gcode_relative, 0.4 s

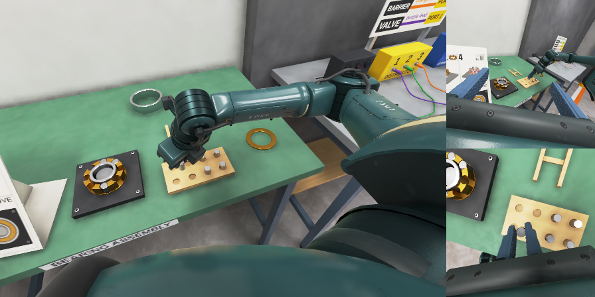R 437 -123 88, 37 12 -92, 30 -95 0, 16. L 288 317 309, 56 -83 -7, -83 -56 3, 110. Base. Head -31 48. Camera 96 -42 497, 57 -35 -74, -52 -85 0

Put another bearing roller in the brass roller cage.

T1 G91 G1 X34.4 Y77.7 Z12.3 A0.4 B0.0 C3.4 S8.7
